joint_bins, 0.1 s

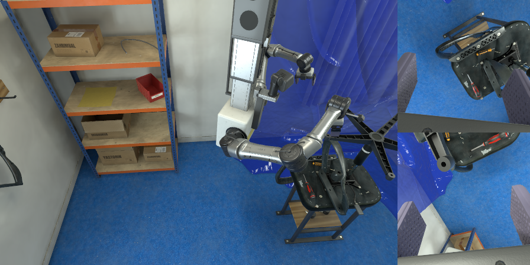R joints 117 18 -76 84 -71 94 61, 497 7 706, 19 29 -94, 24 -94 -24, 94. L joints 35 125 -4 128 115 -90 -67, 282 451 639, 25 22 -94, 97 -9 23, 94. Torso joints 372. Base. Camera 322 -1111 1585, -34 61 -72, 88 47 -1

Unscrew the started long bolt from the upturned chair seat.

128 128 128 128 128 128 128 255 128 128 128 128 128 128 128 255 128 124 125 125
